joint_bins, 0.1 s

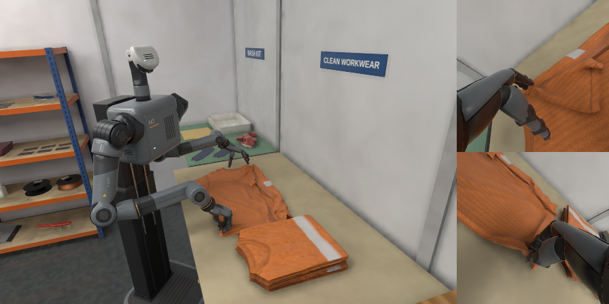R joints -5 26 -45 118 9 -61 9, 402 -46 29, -3 -3 -100, 76 65 -4, 0, tips 17 38 125, 24 53 125, 6 51 127, -13 47 121. L joints -36 -7 30 131 18 -58 -2, 264 495 74, 10 0 -100, -81 -57 -8, 96, tips 17 12 122, 29 -104 124, 6 -106 125, -18 -106 121. Torso joints 744. Base. Camera 871 -937 791, -39 84 -38, 91 40 -6

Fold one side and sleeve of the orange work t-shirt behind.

127 128 128 129 127 128 128 0 128 128 128 128 128 128 128 128 128 128 128 128 128 128 127 128 128 128 128 254 128 128 128 128 128 128 128 128 128 128 128 128 128 128 128 129
